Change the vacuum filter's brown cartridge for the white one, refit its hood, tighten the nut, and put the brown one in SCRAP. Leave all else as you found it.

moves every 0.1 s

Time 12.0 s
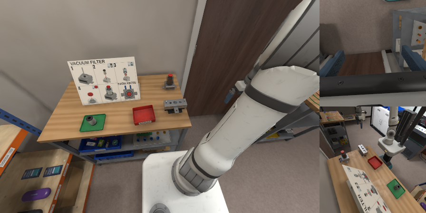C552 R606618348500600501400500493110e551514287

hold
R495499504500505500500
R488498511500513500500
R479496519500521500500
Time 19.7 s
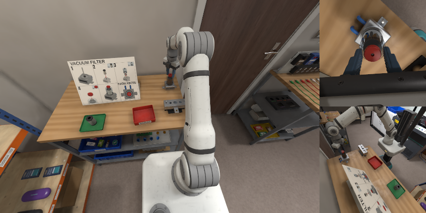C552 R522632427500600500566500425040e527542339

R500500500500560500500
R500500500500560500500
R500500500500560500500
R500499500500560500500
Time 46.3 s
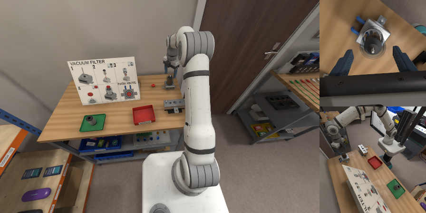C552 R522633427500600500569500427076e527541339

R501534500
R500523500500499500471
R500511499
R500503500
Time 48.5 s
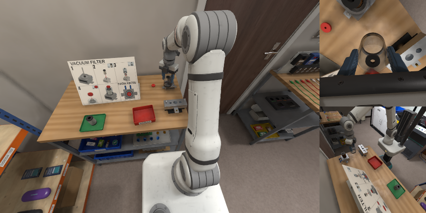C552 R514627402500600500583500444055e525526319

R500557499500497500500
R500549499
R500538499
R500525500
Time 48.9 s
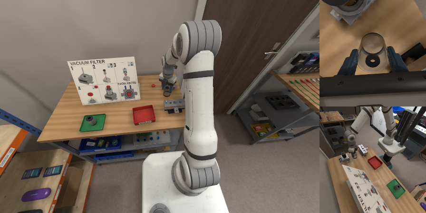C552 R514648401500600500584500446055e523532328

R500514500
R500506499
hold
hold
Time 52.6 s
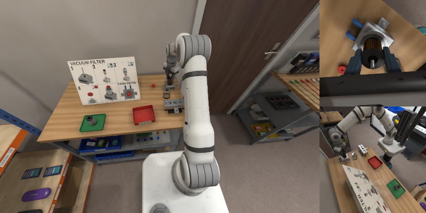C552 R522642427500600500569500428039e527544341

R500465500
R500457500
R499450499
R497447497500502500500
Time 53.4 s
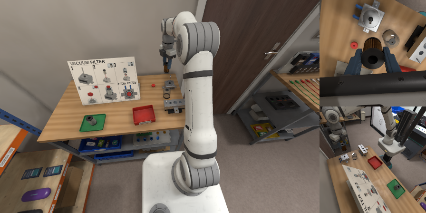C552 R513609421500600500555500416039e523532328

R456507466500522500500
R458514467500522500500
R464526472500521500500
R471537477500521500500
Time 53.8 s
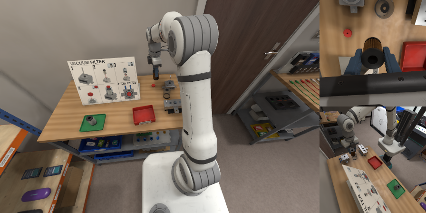C552 R493616406500600500521500402039e516527320

R482548486500520500500
R491553493500517501500
R497553498500510501500
R500550500
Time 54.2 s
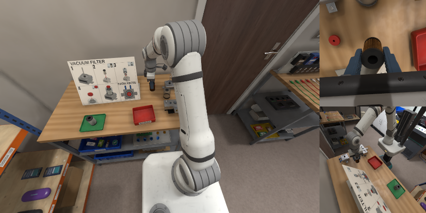C552 R487638402500600500497500400039e512532325

R500541500
R500531499500500500500
R500520499
R501512500
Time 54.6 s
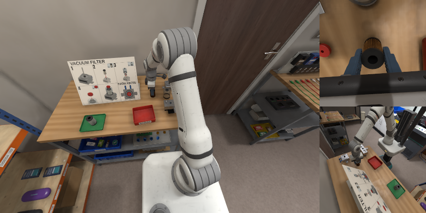C552 R487652402500600500497500400039e510537331

R501505500
hold
hold
hold
R500500500500500500517
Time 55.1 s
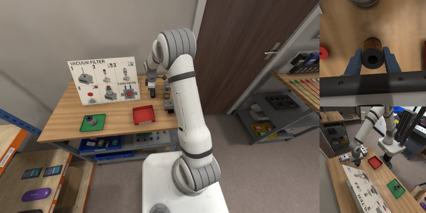C552 R487654402500600500497500400039e510537331

hold
hold
hold
hold
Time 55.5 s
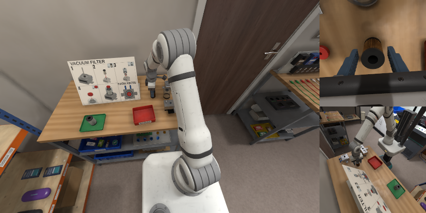C552 R487654402500600500497500400056e510537331

hold
R500497500
R500488500
R500477500
R499464499
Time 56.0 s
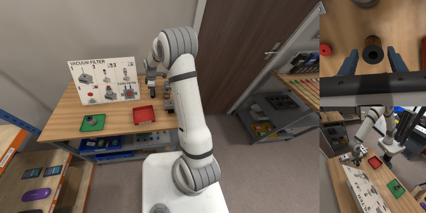C552 R487649402500600500497500400056e511535329

R495457495
R483462483
R470473471500500500514
R461486463
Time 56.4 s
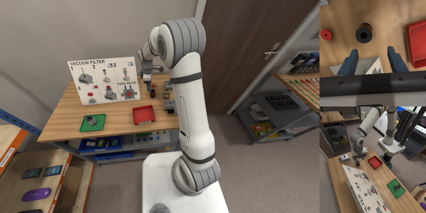C552 R480633395500600500497500400056e510528319

R457496460
R456501460
R456501460
R455500461
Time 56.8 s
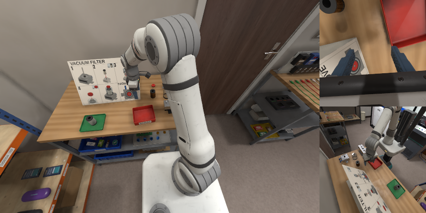C552 R461632378500600500497500400070e504525310

R453501463
R451501465
R450501467
R449501469
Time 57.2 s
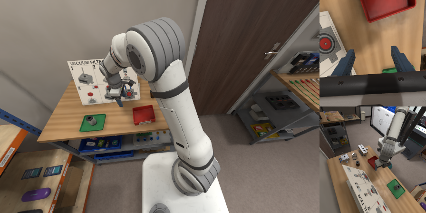C552 R439633363500600500497500400070e495526305

R448501472
R447501474
R446500475
R445501476
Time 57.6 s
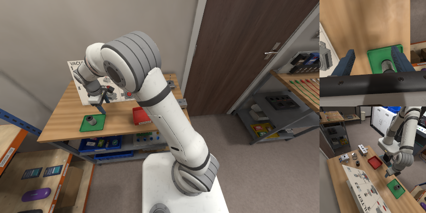C552 R416633352500600500497500400070e482531302

R446502477
R452504480
R461505483
R473508488
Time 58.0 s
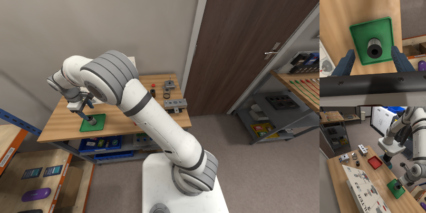C552 R395634344500600500497500400070e470540301

R484509493
R493506497
hold
hold
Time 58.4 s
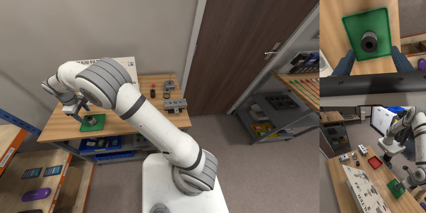C552 R391637342500600500497500400070e467543301

hold
hold
R500507503500500500488
R499515505
R499522505
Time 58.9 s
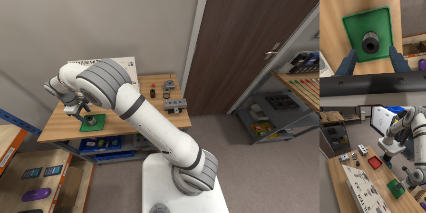C552 R390640343500600500497500400058e466544302

R500525503
R500524501
R500520500
R500514500
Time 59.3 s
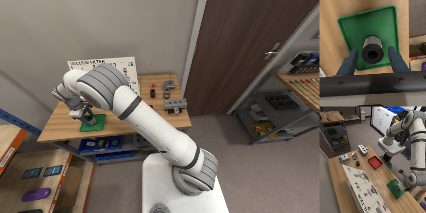C552 R390650344500600500497500400058e463548304

R501509500
R500504500
hold
R500499499501500500472
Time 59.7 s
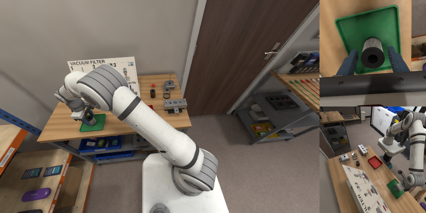C552 R390653344500600500497500400058e462549304

hold
R500500500500500500500
hold
hold
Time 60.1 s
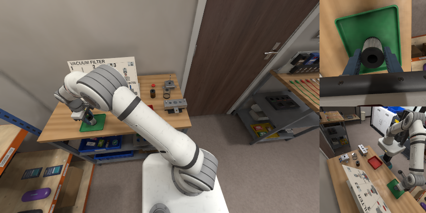C552 R390653344500600500497500400039e462549304

hold
hold
hold
R500488500
R500474500
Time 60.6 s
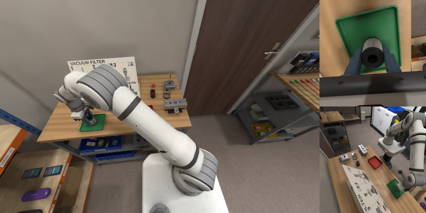C552 R391651344500600500497500400039e463548304

R500460500
R501452500
R504444503
R510442506
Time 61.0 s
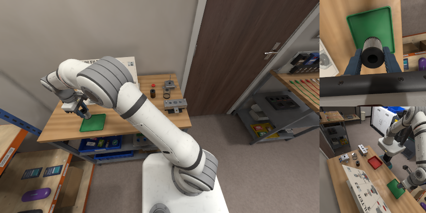C552 R391631344500600500497500400039e468541301

R522449514
R533460522
R543474529500497500500
R549487532500493499500
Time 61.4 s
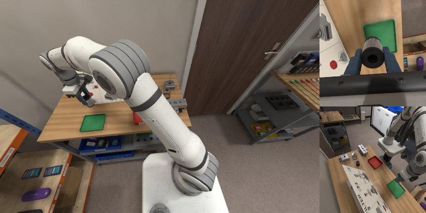C552 R404613353499600500499500400039e480532301

R551495534500491499500
R551499534500490499500
R551500534500489500500
R551500534500489500500
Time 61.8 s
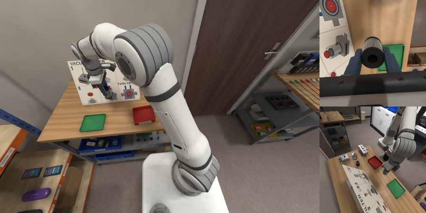C552 R427612367500600500514500401039e492527305

R551499534500489499500
R551500534500489499500
R551500534500489500500
R551500533500490500500
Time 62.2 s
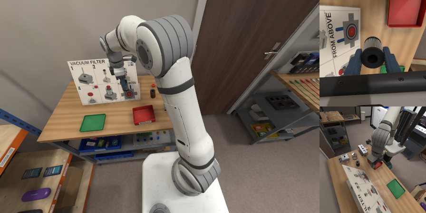C552 R450612381500600499530500405039e501525309

R550499534500490500500
R550500534501489499500
R551500534501489499500
R551500534500489500500
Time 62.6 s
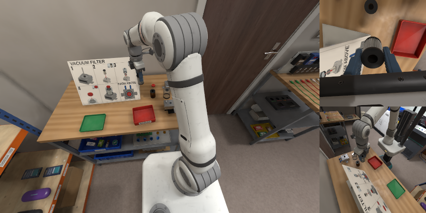C552 R472612396500600500545500411039e509525314

R551500534500489500500
R551500534500489500500
R551499533500489499500
R550499534501489499500
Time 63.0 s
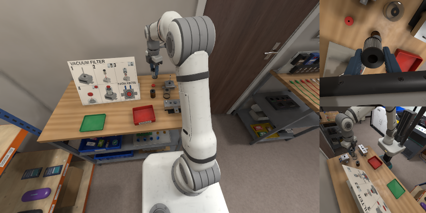C552 R495612410500600499559500420039e517529323

R550500534501490500500
R549501533500492500500
R543506529500495500500
R534512523
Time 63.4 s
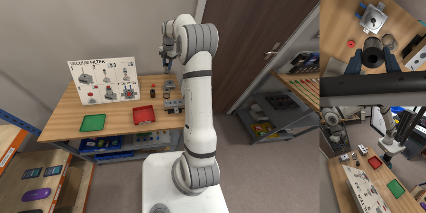C552 R516613423499600500569500427039e525535332

R520515513
R509515505
R502509501
R500504500
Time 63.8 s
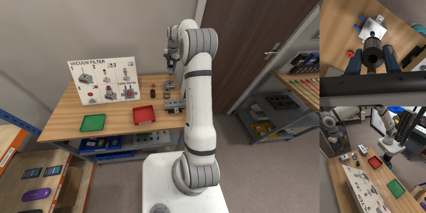C552 R522619427500600500569500427039e527539336

hold
hold
R499508499
R499517499
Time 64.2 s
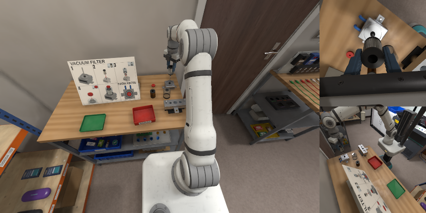C552 R522620427500600500569500427039e527539336

R499525499
R500528500
R500528500
R500527500
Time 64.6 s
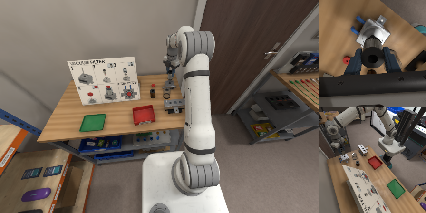C552 R521632427500600500569500427039e527542339

R500522499
R500516499
R500511499
R500508500
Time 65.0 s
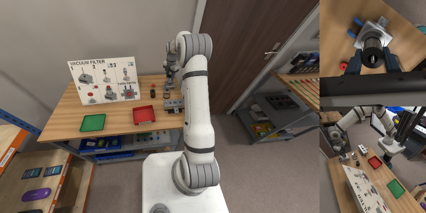C552 R521640427500600500569500427039e527544341

R500506500
R500505500
R500505500
R500505500
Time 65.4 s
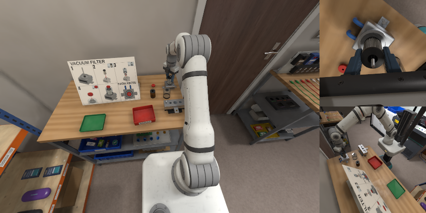C552 R521643427500600500569500427039e527545342

hold
hold
R500501500500500500517
hold
hold
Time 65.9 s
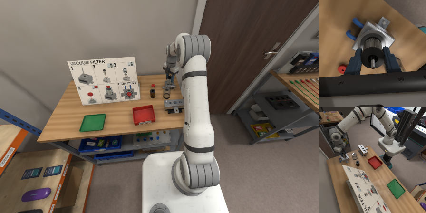C552 R521643427500600500569501427041e527545342

hold
hold
hold
R500498500
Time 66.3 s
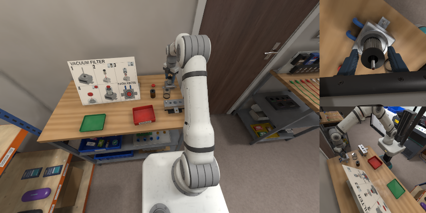C552 R521643427500600500569500427056e527545342

R500490500
R500479499
R500467499500498500500
R499460496500496500524
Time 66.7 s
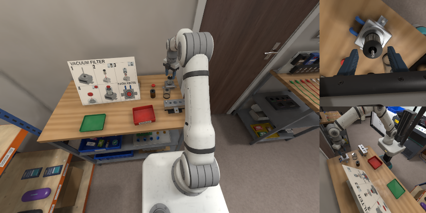C552 R521635427500600500569500428056e527542339

R496463482500493500500
R492471466500491500500
R488487455500489500500
R487504452499489500500
